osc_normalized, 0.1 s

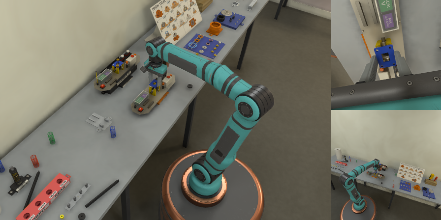R 412 -251 954, 0 0 -100, 94 -35 0, 39. Camera 201 1031 2125, 8 -68 -73, -98 -17 6

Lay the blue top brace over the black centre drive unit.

[0.000, -0.001, -0.013, 0.000, 0.000, 0.000, 0.40]
